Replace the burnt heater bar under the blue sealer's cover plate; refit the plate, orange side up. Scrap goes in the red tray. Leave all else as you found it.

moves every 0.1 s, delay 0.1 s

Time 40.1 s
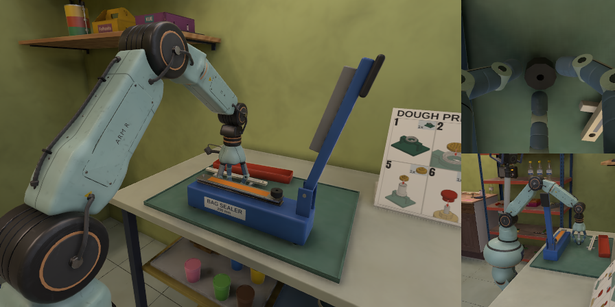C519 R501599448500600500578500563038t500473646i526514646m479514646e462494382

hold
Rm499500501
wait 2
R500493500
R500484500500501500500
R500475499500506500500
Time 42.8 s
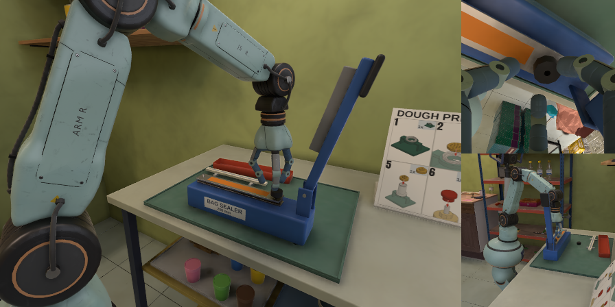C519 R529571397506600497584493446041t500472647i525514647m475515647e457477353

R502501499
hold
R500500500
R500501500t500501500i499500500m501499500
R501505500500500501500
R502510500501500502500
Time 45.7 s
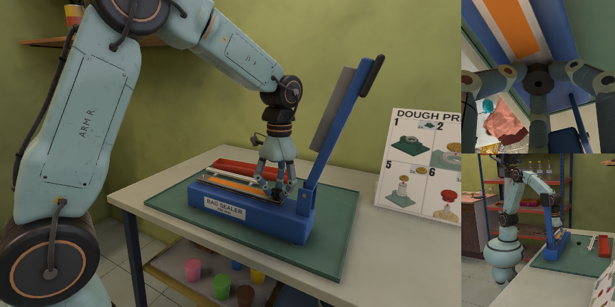C519 R531577397503600498598497519025t500480646i517510645m482511646e461479354

R501499500498450501500i487493494
R501499500499451501500
R501500500499450501500
R501500500498450501500
R501499501498449501500
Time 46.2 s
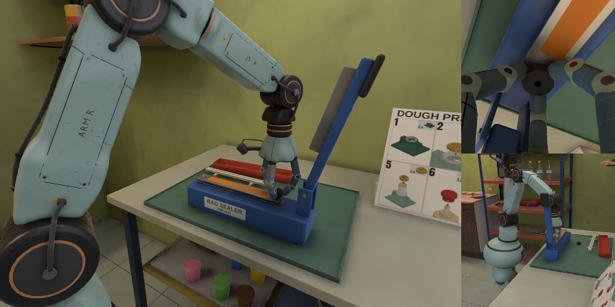C519 R531577396503600498542500591025t500479646i517509645m482510646e461479354

R501499501498450501500
R501500501498450501500
R500500501499450501500
R500499501499450501500
R500499501498450500500
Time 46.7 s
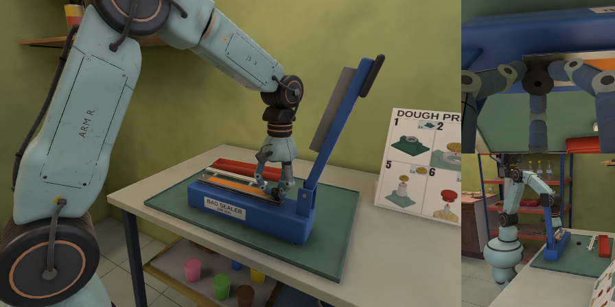C519 R531577396503600498452503587025t500479646i517509645m482510646e462479354

R500500501498450500500
R500500501498450501500
R500500501498449501500
R500500501499453501500t500510496i490495496m512493495
R500499501499472500500t500503499i496498499m504497499
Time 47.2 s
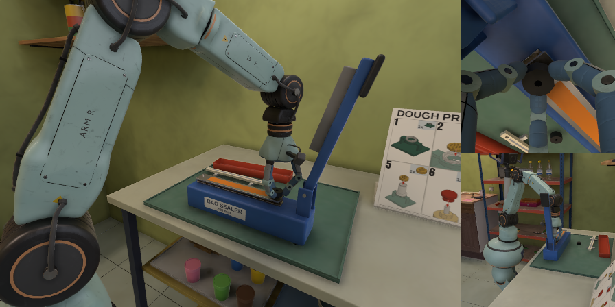C519 R531577396503600498401503512025t500479646i518509646m483510646e461479354

R500500501500490500500t500499500i501500500m499500500
Rt500497500i502501500m497501500
Rt500496500i503502500m496502500
hold
hold
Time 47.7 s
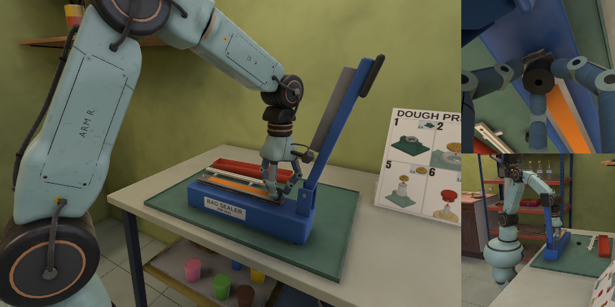C519 R531576397503600498400503495032t500475647i521511646m479512646e461479354

Ri501501500
Rt500499500i501502500m499501500
Ri501502500m499501500
Rm499501500
hold
Rm499500500
Ri501500500
hold
R500499500500504499500
R499499500500523498500
R499499500500543497500
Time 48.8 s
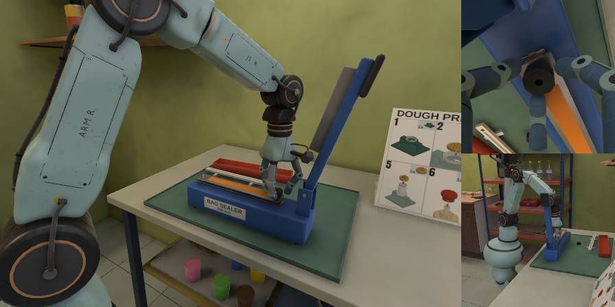C519 R531576397504600498400503497038t500473647i524513646m476513646e461479354

R500498500501553496500
R500498500502555496500
R500499500502554497500
R500500500503555498500
R500500500504554498500
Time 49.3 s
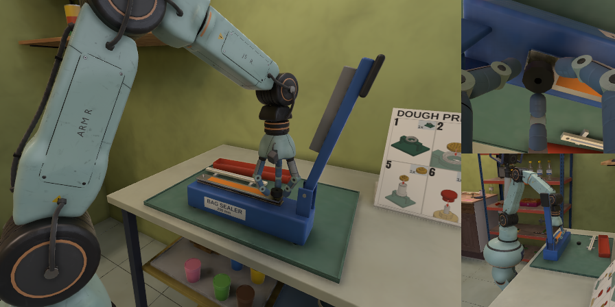C519 R531576396507600495439508579038t500473647i524513646m476513646e460478354

R500500500504554497500
R500500500504554497500
R500500500504554498500
R500500500504555498500
R500500500504555498500
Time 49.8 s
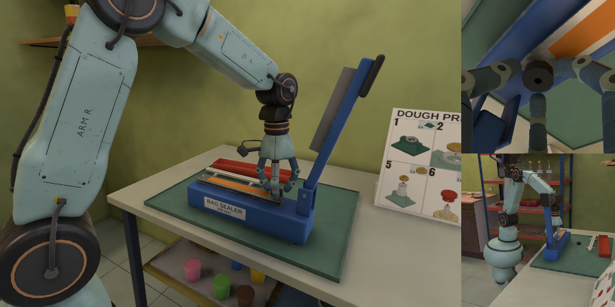C519 R531576396507600496536501593038t500473647i524513646m476513646e460478354

R500500500504554498500
R500500500503554498500
R500500500503554498500
R500500500504555497500
R500500500504554497500
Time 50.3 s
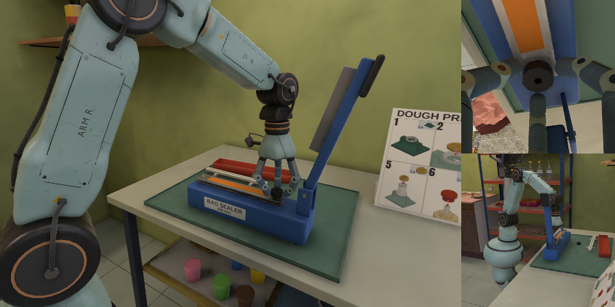C519 R531576396507600495598494517038t500473647i524513646m476513646e460478354

R500500500504553498500
R500500500504555498500
R500500500503555497500
R500500500503555497500
R500500500504555498500
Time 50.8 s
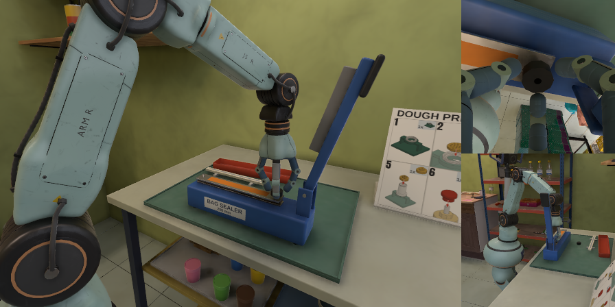C519 R531576396507600495565492424038t500473647i524513646m476513646e460478354

R500501500504554499500
R500502500504554499500t500506499i496498500m504498500
R500502500504553500500
R500502499504550501500t500505500i496498500m504498500
R501501500502532500500t500504500i496498500m504498500
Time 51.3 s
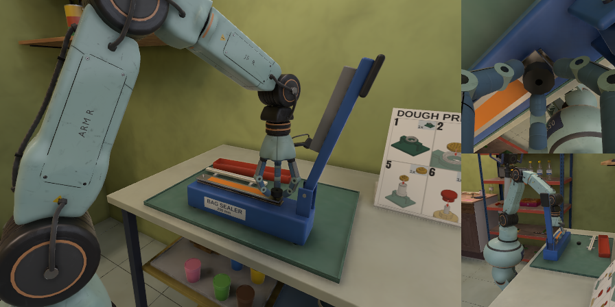C519 R531576397504600497468498405032t500477646i521512646m479512646e461478354

R501500500501512500500t500499500i496498500m504498500
Rt500501499i498499499m502499499
Rt500505498i494496497m506496497
Rt500507497i493496496m508495496
hold
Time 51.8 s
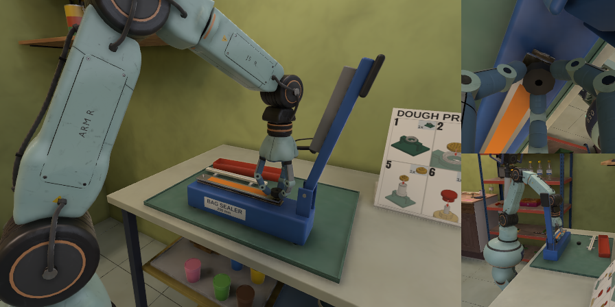C519 R531576397503600498442500419026t500479646i519511646m481511646e461479354

R500500500500496500500t500506498
R500500499499477500500
R500500499498456501500
R500500500498447501500
R500500500498446501500t500507497i492494496m510496495
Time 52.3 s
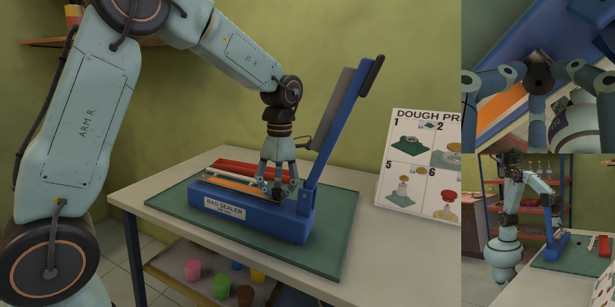C519 R531577397503600498483498401026t500480646i518511646m481510646e461479354

R500500500498445501500t500508497i491493496m511496495
R500500500498446501500m512495495
R501500500498445501500
R501500500498445502500i491492495
R501500500498445502500
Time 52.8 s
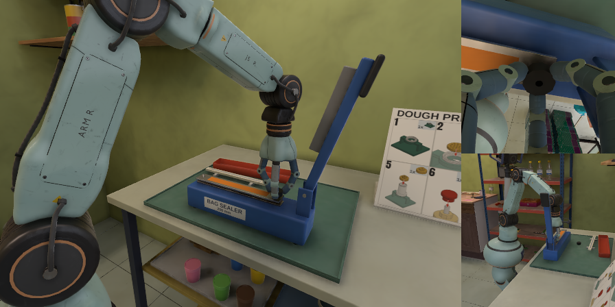C519 R531576397504600498576496435025t500480646i518511646m481510646e461479354

R501500500498445501500
R501500500499445501500
R501500500498446501500
R501500501498446501500
R500500501498445501500
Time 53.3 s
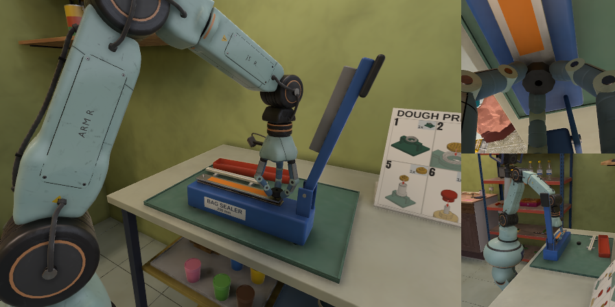C519 R531576396503600498595498531025t500480646i518510646m481510646e461479354

R500500500498444501500
R500500501498446501500
R500500501498446501500i492493496m512496494
R500500500498445501500
R500500500498446501500
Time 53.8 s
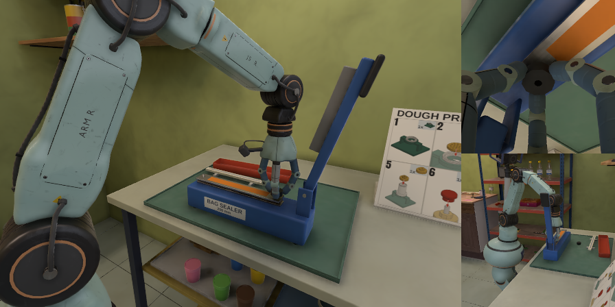C519 R531576396503600498522502598025t500480646i518510645m482510646e461479354

R500500501498445501500
R500500501499446501500
R499500500499446501500
R499500500498445501500
R500500500498446501500
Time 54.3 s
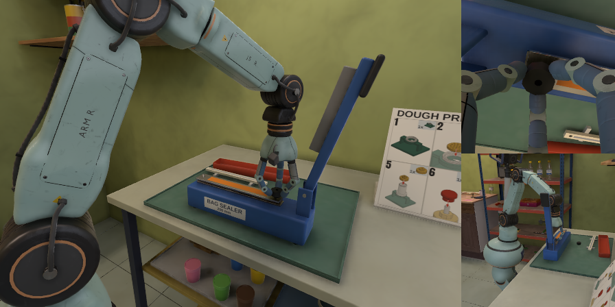C519 R531576396503600498427504568025t500479646i519509645m482510646e461479354

R500500500498446501500
R500500500499450501500t500507497i493496497m508497496
R500500500499468501500t500502499i498498499m503499499
R500500499500489500500t500499500i501500500m499500500
Rt500496500i503501500m497501500
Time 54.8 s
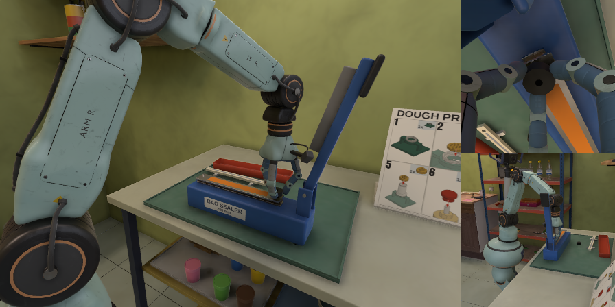C519 R531576397503600498400503496027t500479646i519510646m482510646e462479354

R500500500500500500500t500495500i504502500m496502500
R500500500
Rt500497500i501501500
Ri500501500m499501500
Rm499501500
Ri501501500
hold
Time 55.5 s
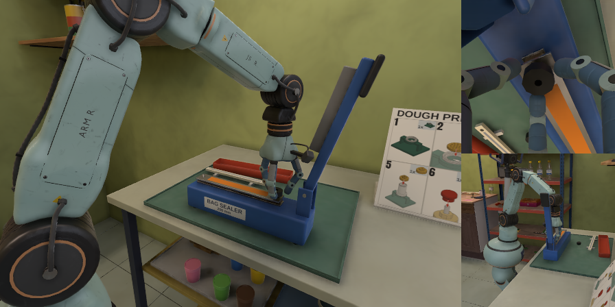C519 R531576396503600498400503495038t500473646i523513646m477513646e461479354

Ri501501501m500501501
hold
R500500500500504499500
R500499500500523498500
R499498500501543497500
R499498500501552496500
R500499500501554496500
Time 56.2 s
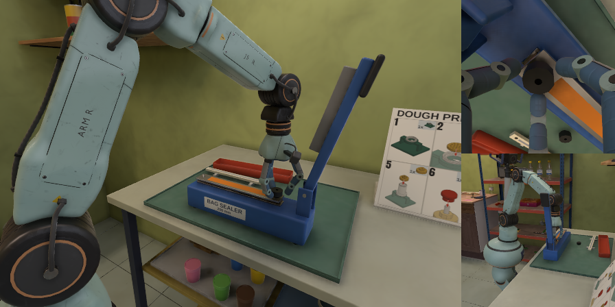C519 R531576396506600497408506538038t500473646i524514647m477514647e460478354

R500499500502554497500
R500500501504555497500
R500500500504555497500
R500500500504554498500
R500500500504554498500
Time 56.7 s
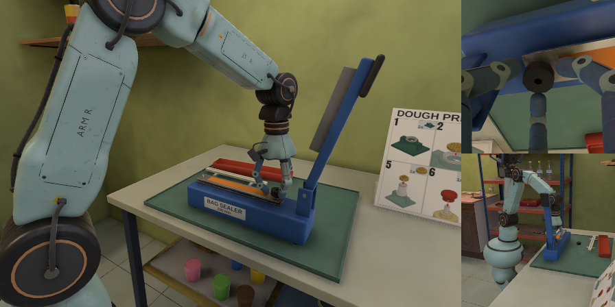C519 R531575396507600495486506599038t500473646i524514647m477514647e460478354

R500500500504554498500
R500500500504555498500
R500500500504554498500
R500500500503554498500
R500500500503554497500
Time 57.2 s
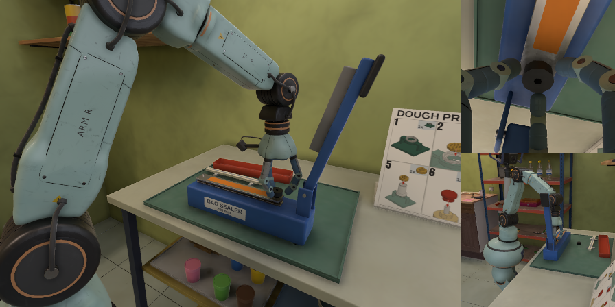C519 R531575396507600496578497563038t500473646i524514647m477514647e460478354

R500500500504554497500
R500500500504554497500
R500500500504554498500
R500500500504555498500
R500500500504555497500
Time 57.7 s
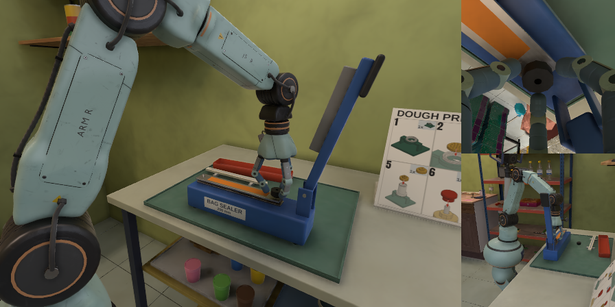C519 R531575397507600496594492466038t500473646i524514647m477514647e460478354

R500500500504555497500
R500500500504555498500
R500500500504555498500
R500501500504554499500
R500501500504554500500t500505500i495497500m505497500
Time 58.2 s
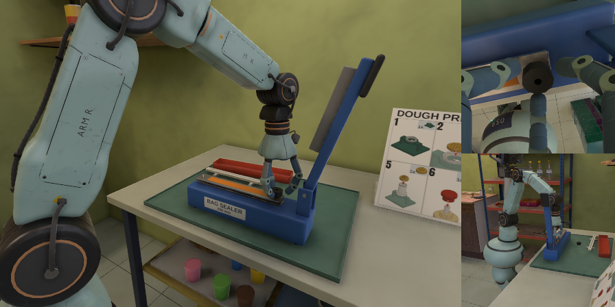C519 R531576397507600496518495402038t500473646i524514647m477514647e460478354

R500502500504555500500
R501502500503550500500t500505500i495497500m505497500
R500501499502532501500t500505500i495497499m504497499
R500501500501511500500t500502499i496498498m504497498
Rt500504498i492497497m508494496
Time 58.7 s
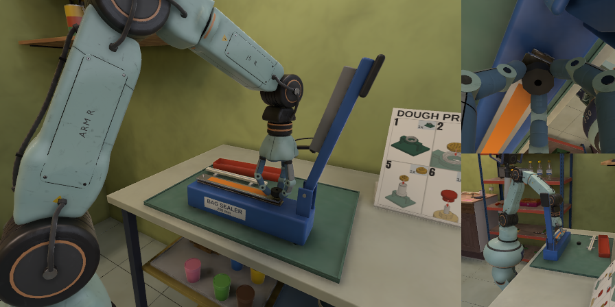C519 R531576396503600498443500418028t500479647i519510647m481512647e461479354

R500500500500500500500t500505497i492496496
hold
hold
R500500501499477500500i493497497
R500500501499454501500
